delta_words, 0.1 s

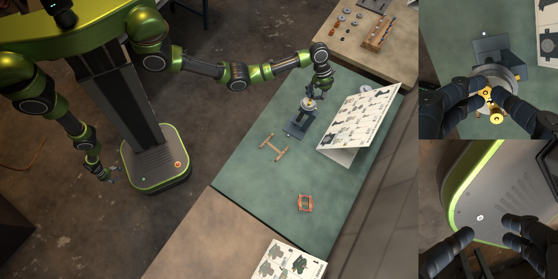R -644 1638 464, 47 84 26, 22 -40 89, 29, tips 0 -24 145, 12 23 147, -12 23 146. L 477 1017 667, 1 100 0, 61 -1 -79, 4, tips 0 11 145, 12 -10 147, -12 -10 146. Base. Camera 2042, -2 92 40, 100 2 0

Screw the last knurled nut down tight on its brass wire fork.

R right 0 close 1i500500500m500500500 L left 2 up 2 near 2 cw 28 close 4t500491497i500507497m500506498 B500500500
